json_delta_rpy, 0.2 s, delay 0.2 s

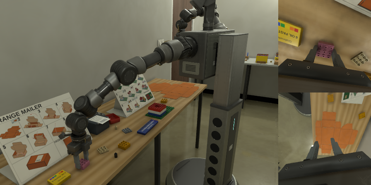R 419 -238 399, 0 0 -100, 86 51 0, 40. L 154 875 20, 0 0 -100, 35 -94 0, 47. Base. Camera -629 1229 633, 69 -64 -32, -69 -73 -3

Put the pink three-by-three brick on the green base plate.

{"left": {"position": {"x": 2.1, "y": -2.7, "z": 21.4}, "grip": 0.34}}
